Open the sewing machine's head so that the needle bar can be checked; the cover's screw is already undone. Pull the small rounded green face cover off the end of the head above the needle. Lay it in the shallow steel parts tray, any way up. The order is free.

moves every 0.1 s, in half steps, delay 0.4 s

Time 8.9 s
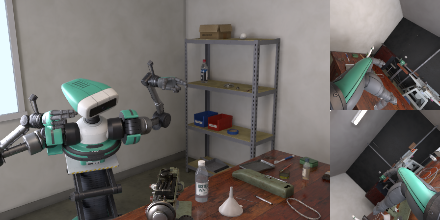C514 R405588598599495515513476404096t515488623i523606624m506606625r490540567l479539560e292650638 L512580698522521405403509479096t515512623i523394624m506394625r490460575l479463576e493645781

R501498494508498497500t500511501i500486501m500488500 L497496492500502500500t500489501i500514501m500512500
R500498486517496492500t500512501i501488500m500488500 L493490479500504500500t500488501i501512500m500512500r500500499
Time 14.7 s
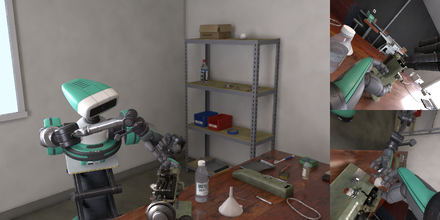C514 R495641597551572453535533588014t515532624i524561625m506561626r490540566l479539560e391620626 L495665606448516416415500553036t515478624i524428625m506428625r490460567l479461559e514674741

hold
L500498498
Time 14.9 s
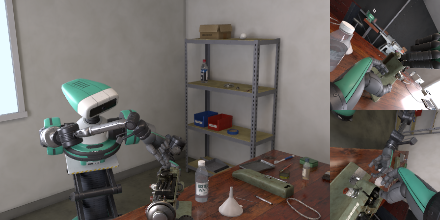C514 R496642596551571453535533588014t515532624i524561625m506561626r490540566l479539560e392620626 L495666605448516416415500553036t515478624i524428625m506428625r490460567l479461559e514674740

R500500500 L499498492
R500502498 L498500484
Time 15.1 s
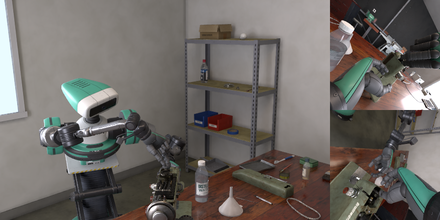C514 R496642596552571453535533588014t515532624i524561625m506561626r490540566l479539560e392620626 L495666606448516416415500553036t515478624i524428625m506428625r490460567l479461559e513675740

R500506498e498494500 L496500469
R500508498 L496500459
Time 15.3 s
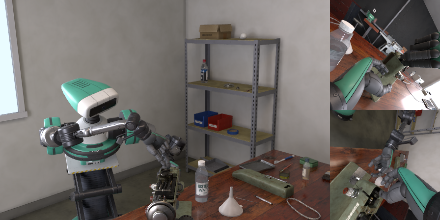C514 R497643596552571453535533588014t515532624i524561625m506561626r490540566l479539560e392620626 L495666605448516416415500553036t515478624i524428625m506428625r490460567l479461559e514675740

R498510498 L498500471
R500514500
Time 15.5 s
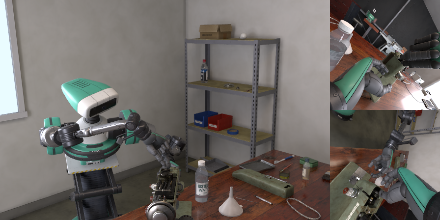C514 R497643596552571453535533588014t515532624i524561625m506561626r490540566l479539560e392620626 L495666604448516416415500553036t515478624i524428625m506428625r490460567l479461559e514675738

R502518498 L494498499500502500500i501494502
R505520497 Li501493502
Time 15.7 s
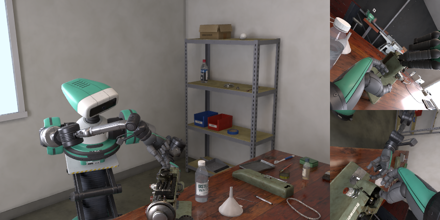C514 R497644596551571453535533588014t515532624i524561625m506561626r490540566l479539560e392619626 L494666600448516416415500553036t515478624i524428625m506428625r490460567l479461559e514677733

R506522499 L496498497i502493502
R508522499 L496498497i502492501
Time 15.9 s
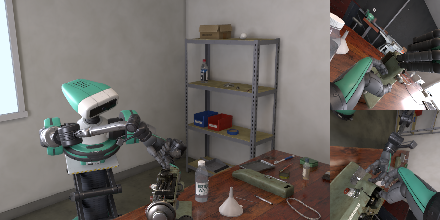C514 R497645596552571453535533588014t515532624i524561625m506561626r490540566l479539560e392620625 L495666598448516416415500553033t515478624i523433624m506428625r490460567l479461559e514678732

R508518497 Li502491502
R507512497 Li502490502
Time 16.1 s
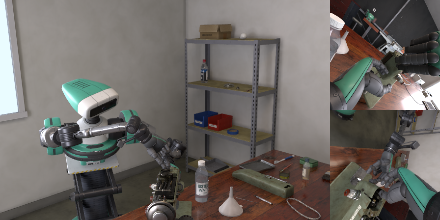C514 R497647595552571453535533588014t515532624i524561625m506561626r490540566l479539560e392621626 L495666599448516416415500553034t515478624i523432624m506428625r490460567l479461559e514677733

Li502490502
Li502489502
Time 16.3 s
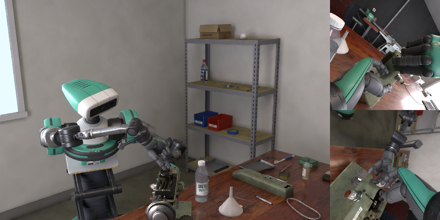C514 R498649595551571453535533588014t515532624i524561625m506561626r490540566l479539560e393622626 L495666599448516416415500553034t515478624i523432625m506428625r490460567l479461559e514677733

L495498495
Li502488501
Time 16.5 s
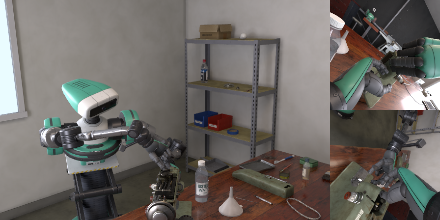C514 R499651595551571453535533588014t515532624i524561625m506561626r490540566l479539560e394623626 L495666599448516416415500553034t515478624i523432625m506428625r490460567l479461559e514677733

Rt500503500i500497500m500497500
R500504498t500505500i500495500m500495500 Li503487501
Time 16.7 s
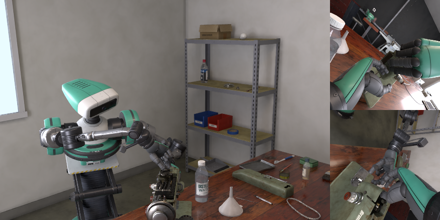C514 R499652595551571453535533588014t515532624i524561625m506561626r490540566l479539560e394623626 L495666599448516416415500553034t515479624i523431625m506428625r490460567l479461559e514677733

R503506496t500506500i500495500m500494500 Li503487502
R503506496t500500499i500495500m500494500
R502506498i500495500m500494500 Li503486502
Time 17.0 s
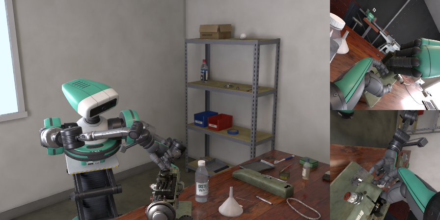C514 R499652595552571453535533588013t515532625i524561625m506561626r490540566l479539560e394623626 L494666599448516416415500553035t515479624i523430625m506428625r490460567l479461559e514677733

Ri500495500 L497498495
Rt501506499i499499499m500499499l500500499 L498498500
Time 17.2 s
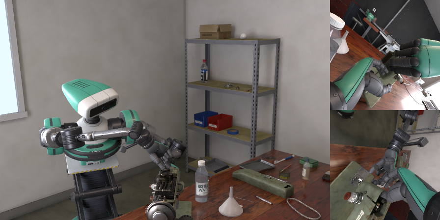C514 R500652595551571452535533588007t515535625i524557625m506557626r490540566l479539560e394623627 L494666599448516416415500553035t515479624i523430625m506428625r490460567l479461559e514677733

R500500502502500500500t502513497i499497498m500497497r500500498l500500498 L501498518501502496500e507478523
R501498508504498501500t502515496i499497498m500496497r500500497l501500497 L507500535501504494500i502487501e508464544
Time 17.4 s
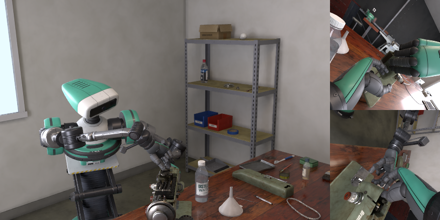C514 R500653595552571453535533588005t515533624i524554626m506553626r490540566l479539560e395624627 L494666599448516416415500553035t515479624i524430625m506428625r490460567l479461559e514677733

R500494516506494499500t502515496i499495498m500494497r500500497 L506498539501506492500i500495500e509460546
R499492520508492499500t503516495i499494498m499493496r500500497l501501497 L507494533501506492500i498508499e509460536
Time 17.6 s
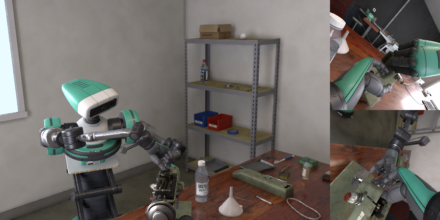C514 R500653595552571453535533588003t514533624i524552625m506552626r490540566l478539560e395624627 L494666599448516416415500553036t515479624i524428625m506428625r490460567l479461559e514677733

R498490526510492499500t503519493i499495498r500500497 L506490529501506490500i498511499e509458534
R499484536510490497500t505523491r500500497l501500498 L507486537501508490500e504454539
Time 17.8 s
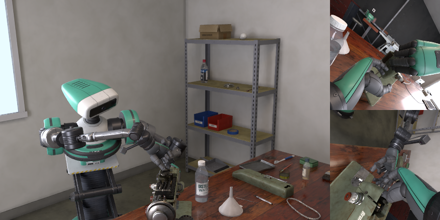C514 R500653595552572454534532588001t514536624i523552625m506552625r490540564l479539558e395624628 L495666603447517417416501554041t515479624i526417627m506428625r490460567l479461559e515674738

R495478550512490498500t505526490i499497498m500498499r500501497l500500498e485490490 L511478550504510486500e499452550
R491472563512488498500t505528490m500498499l500500498e476486484 L511466560503510482500i500502500e491452559
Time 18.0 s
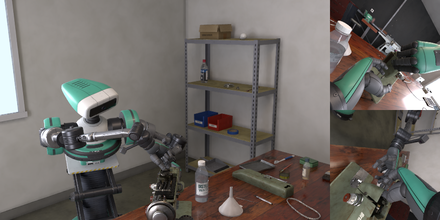C514 R500653596553573457532529590000t513535624i523549624m506549624r490540562l479539556e396624628 L496666606446519418417503555041t515479624i525418626m506428625r490460567l479461559e516670742

R485470560508490497500t503525491i499496498m500494497r500501497l500500498 L511462562503510482500e486452557
R483482532508494499500t501520492i498490496m499492496l500501498 L509468548502510484500
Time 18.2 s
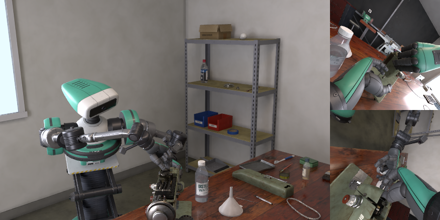C514 R500652597554574461530526592000t513531625i522546622m505546621r490540560l479540555e396624628 L497665609445522420419506558037t515479624i524426626m506428625r490460567l479461559e516665746

R490492515508496499500r500501498 L506478525502508488500
Ri498491496 L503490508
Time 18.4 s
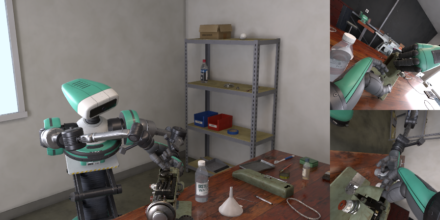C514 R499650604556576468526521594000t515537624i523550623m506549623r490541559l479540554e394623626 L498662616443526422421510561037t515479624i524427626m506428625r490460567l479461559e516660752

hold
R499496504t501522491r499502499l500501499
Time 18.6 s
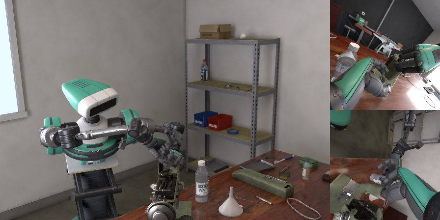C514 R497648609558576471524518595000t515537624i523550623m506548622r490541557l479540552e391622625 L499659622442531424424514564036t515479624i524428626m506428625r490460567l479461559e514654758

hold
L500498500
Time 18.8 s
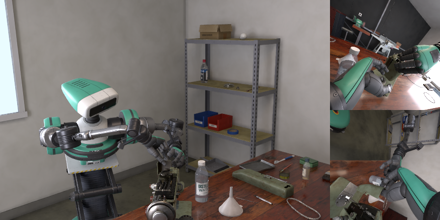C514 R497648609558577473523516596000t515536625i523548623m504547622r490542556l478541552e390622624 L500658623442532425426515565036t515479624i524428626m506428625r490460567l479461559e514652759

R498498500498498500500
R494498499496496499500 L500494500501504496500
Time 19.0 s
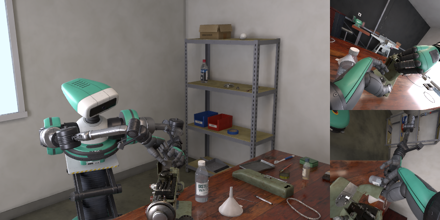C514 R497648609558577473523516596000t515535625i523548623m504547622r490542556l478541551e390622624 L500657623442532425426516565036t515479624i524428626m506428625r490460567l479461559e514652759

R486496500494492499500 L498486500501508490500
R476494500488486498500e474488486 L495478495504512486500
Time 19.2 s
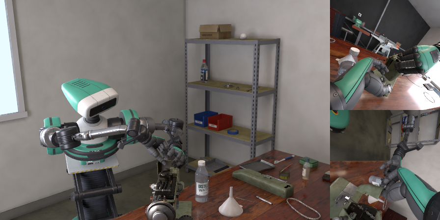C514 R497647609558577473523516596000t515535625i523548623m504547622r490543556l478542551e390622624 L500657623442532425425516565036t515479624i524428626m506428625r490460567l479461559e514652759

R469492502482480495500e462484482 L493472491505516482500
R464492501481474495500 L492468489503518476500e515478478
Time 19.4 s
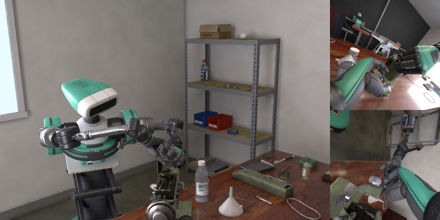C514 R496647609559576473521517596000t515535625i523548623m504547622r490543555l478542551e390622624 L500657623441533426426516566036t515479624i524428626m506428625r490460567l479461559e514651759

R464490501479472495500t500522492m501492496 L492462487502520474500e514496474
R465494503479472495500 L490464486504522474500
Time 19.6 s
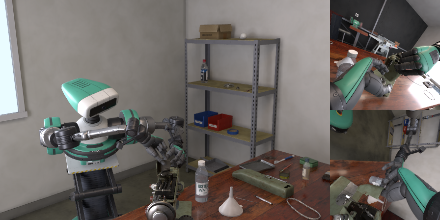C514 R494647609561575473517521596000t515535625i523548623m504547622r490543555l478542551e387621622 L500655623440537429430519569036t515479624i524428626m506428625r490460567l479461559e515647758

R467490503479472495500 L486464484504524472500
R469492502479472495500 L484466484504522472500
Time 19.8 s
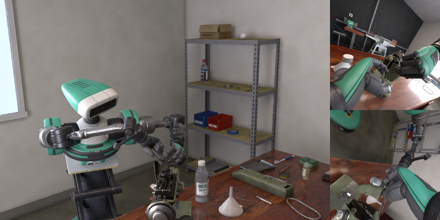C514 R491646609565571473508528596000t515535625i523548623m504547622r490543555l478542551e383620620 L499652621439543433436524574036t515479624i524428626m506428625r490460567l479461559e517644756

R471492502477472495500 L485468482504522472500
R473492502477472495500 L485468480504522474500
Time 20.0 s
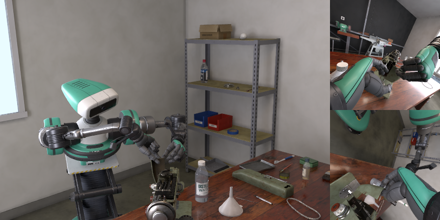C514 R487645609569568474499536593000t514535625i523548623m504547622r490543555l478542551e379619618 L498648620438549439445528579036t515479624i524428626m506428625r490460567l479461559e519644752

R476492500477472495500 L485468478504522474500
R478492501479472495500 L483470477504522472500
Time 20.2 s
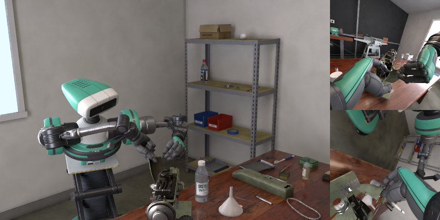C514 R484644610573564476491544589000t514535625i523548623m504546622r490543555l478542551e375619617 L497645618439557445455532583036t515479624i524428626m506428625r490460567l479461559e521642748

R480492501479472495500i497492496m501493495 L481470477504522472500
R482492499479472495500 L479472477504522474500
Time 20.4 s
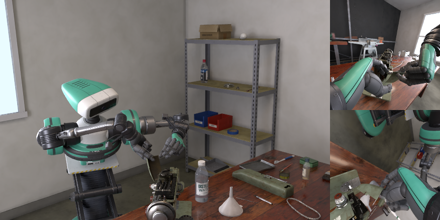C514 R481643610577560479482552584000t514535625i523548623m504546622r490543555l478542551e372619616 L495642616440564451466535587036t515479624i524428626m506428625r490460567l479461559e523640743

R482490499477474495500 L477472474504520474500
R484490498477474495500t499522492m500494497 L478472472504520474500
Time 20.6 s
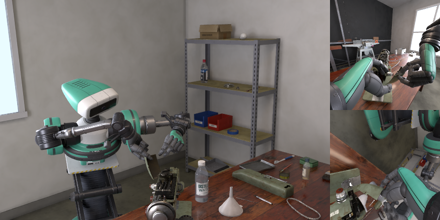C514 R479643610580557482475559577000t514535625i523548623m504546622r490543555l478542551e370619615 L494639614443570457477536590036t515479624i524428626m506428625r490460567l479461559e524636738

R484490498479472495500 L478472472504522474500
R486490496479472495500 L478474472504522474500
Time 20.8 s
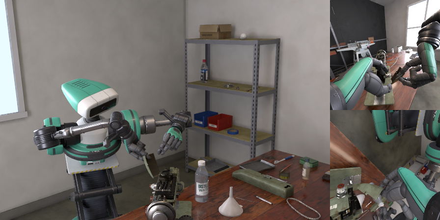C514 R477642610583554486469565569000t515535625i522548623m505547622r490543555l478542551e368618615 L492637611447576463488536592036t515479624i524428626m506428625r490460567l479461559e525633732

R487488494477472495500 L476476472504520474500
R487486494477472495500 L476474472502520472500
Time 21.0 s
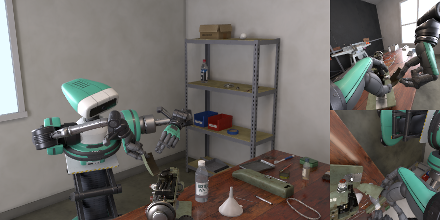C514 R475641610585551490464572559000t515535625i522548623m506547622r490543555l478542551e366618614 L489634609452582469499535594036t515479624i524428626m506428625r490460567l479461559e526629726

R489486492477472495500 L475474474502522472500e487470439
R489484490479474495500 L474474474504522474500
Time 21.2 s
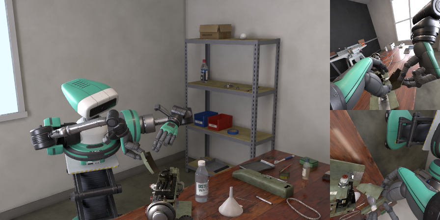C514 R474640610587549495460577549000t515535625i522548623m507547623r490543555l478542551e365618614 L487632606458587474510533594036t515479624i524428626m506428625r490460567l479461559e525624720

R490484488479474495500 L476478472503520476500
R492486489481476495500 L479480477503518478500
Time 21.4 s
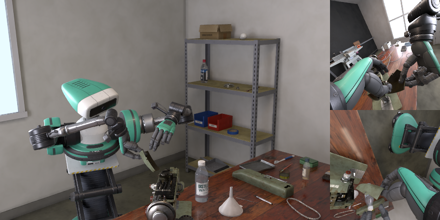C514 R473638609588547500457582538000t515535625i522548623m507547623r490543555l478542551e364618614 L485629603465591478521531593036t515479624i524428626m506428625r490460567l479461559e524620713

R495488491484482496500 L485484482503514482500
R497490495490488497500 L490488488502508488500
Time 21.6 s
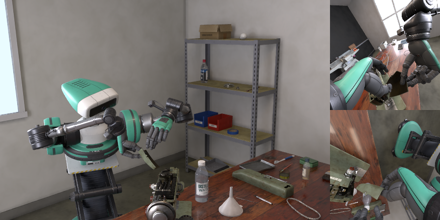C514 R472637608589545505455585526000t515535625i522548623m507547623r490543555l478542551e363617614 L483627600473594482532526591036t515479624i524428626m506428625r490460567l479461559e522617707

R498494498494494497500 L493492495501504494500
R498496500
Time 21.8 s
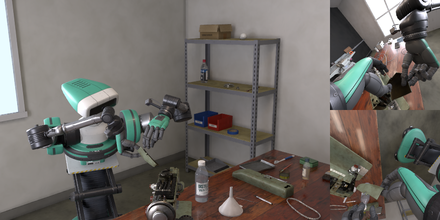C514 R471635607589544511455588516000t515535625i522548623m507547623r490543555l478542551e362617614 L481625597479597485540522589036t515479624i524428626m506428625r490460567l479461559e520614701

hold
hold
